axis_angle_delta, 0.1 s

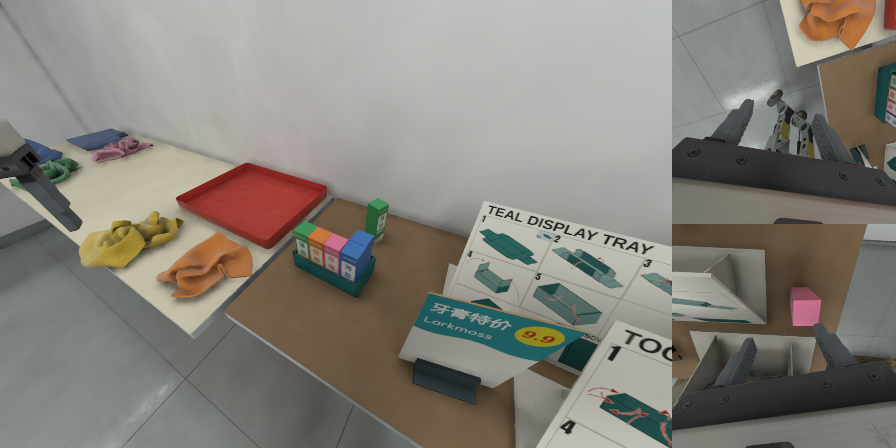R 259 -718 1039, -1 2 -100, -24 -97 -1, 74. L 333 387 1167, 0 0 -100, 50 -87 0, 75. Base. Head 0 40. Camera 125 0 1353, 77 0 -64, 0 -100 0

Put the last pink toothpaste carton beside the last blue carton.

right position: -1.2 -3.0 -2.8; rotation: -0.09 -0.05 -0.99 11.1
left position: 0.0 0.0 0.0
base: 0.0 0.0 0.0
